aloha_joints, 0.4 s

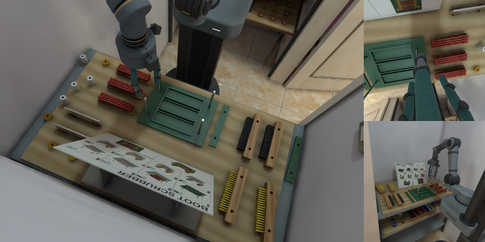R joints -5 14 12 107 -20 72 -63, 527 -35 194, 0 0 -100, 56 -83 0, 70. Torso joints 760. Base. Camera 887 205 838, -40 -11 -91, -37 93 5
[-0.086, 0.245, 0.207, 1.865, -0.347, 1.260, -1.098, 0.55, 0.760, 0.000, 0.000, 0.000]

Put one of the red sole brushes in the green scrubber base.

[0.008, 0.230, 0.166, 2.084, -0.284, 1.043, -1.395, 0.55, 0.760, 0.000, 0.000, 0.000]
